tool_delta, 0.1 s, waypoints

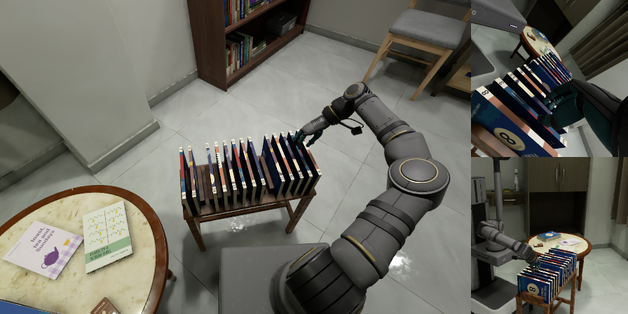R 235 589 492, -10 99 -2, -98 -10 -19, 19, tips 12 24 105, 20 55 105, 5 55 105. Base. Camera 1234, 0 80 60, 100 0 0

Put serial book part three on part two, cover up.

R499503528500501500501t500500500m500500500 B500499499
